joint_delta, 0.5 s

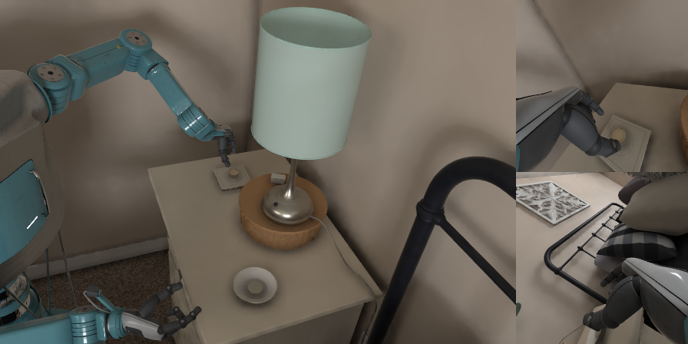R joints 25 6 -52 76 -110 -31 -135, 547 58 875, 47 85 24, 88 -48 0, 40, tips 15 9 124, 15 84 125, 6 44 75. L joints 76 92 -92 115 -142 82 -36, 397 582 870, 33 9 -94, 19 -98 -3, 36, tips 16 -12 124, 15 -82 125, 6 -43 73. Torso joints 267. Camera 871 -460 1702, -27 74 -61, 92 40 8

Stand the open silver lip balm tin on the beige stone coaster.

R501501498501505499497499t500500500i500500500m500499500 L599554488562538559442501t500499500i500500500m500500501
